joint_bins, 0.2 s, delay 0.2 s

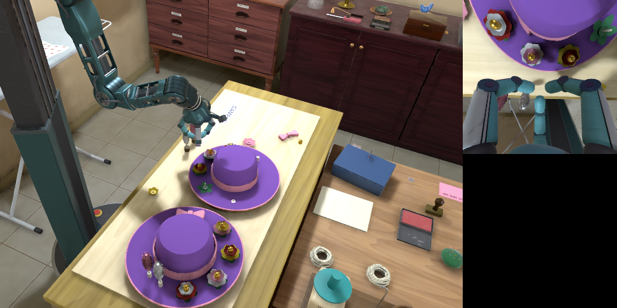R joints 32 7 111 35 -95 128, 416 -134 116, 0 -1 -100, -86 -51 0, 20, tips 0 -18 136, 16 9 136, -16 9 136. Torso joints 837. Base. Camera 351 -1162 1001, 13 72 -68, 99 -13 5

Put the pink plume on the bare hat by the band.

100 121 143 112 134 154 35 128 128 128 128 128 128 128 128 128 128 128 128 128
